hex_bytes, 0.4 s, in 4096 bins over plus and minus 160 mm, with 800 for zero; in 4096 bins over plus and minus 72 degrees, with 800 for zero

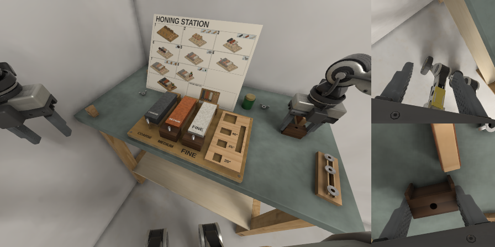R 370 358 293, 1 100 0, 92 -1 -39, 59. L -335 270 204, 0 100 0, 94 0 34, 58. Base. Head -5 48. Camera 382, 0 75 67, 100 0 0

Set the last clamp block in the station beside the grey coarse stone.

8018026E68008008008E480080080080080080079E800800800800800
